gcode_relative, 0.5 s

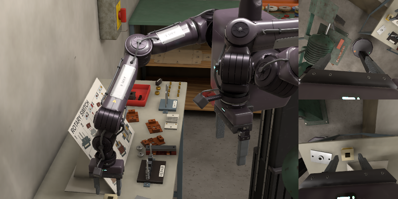R 537 11 69, 0 0 -100, 92 -38 0, 62. L 285 388 446, 0 0 -100, 0 -100 0, 110. Base. Camera 713 1215 1068, -23 -85 -47, -96 27 -2

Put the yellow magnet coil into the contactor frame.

T1 G91 G1 X-3.0 Y0.2 Z-35.2 A-0.1 B0.1 C-0.5 S61.8
